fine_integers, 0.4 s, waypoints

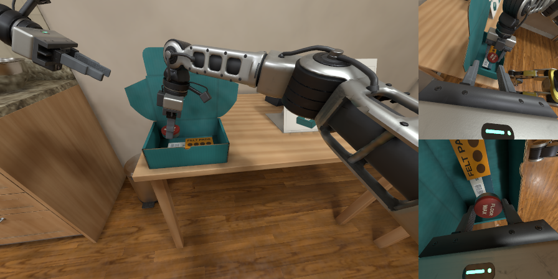R 519 66 882, 0 26 -97, -100 1 0, 57. L 543 215 1047, 8 -81 -58, -99 -11 3, 41. Base. Head -7 36. Camera 127 -11 1120, 80 -10 -59, -12 -99 0
51912,6559,88236,-20696,20928,2742,5720,54287,21508,104697,17557,-15446,8841,4054,0,0,0,-1216,6315

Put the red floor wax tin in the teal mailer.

52845,6434,82305,-20696,20920,2719,5426,54287,21505,104701,17554,-15447,8841,4054,-4,1,-1,-1186,6313
